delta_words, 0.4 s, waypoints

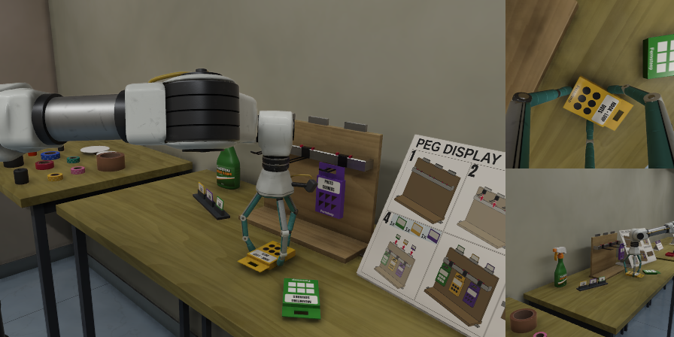R 53 467 928, 0 100 1, -69 0 -72, 78, tips 0 -45 199, 40 22 200, -39 23 200. Base. Camera 485, 0 27 96, 100 -1 0

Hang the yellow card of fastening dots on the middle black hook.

R up 18 tipaway 8 cw 12 tipleft 1 close 15t500504500i492496499m507497499 B499500500
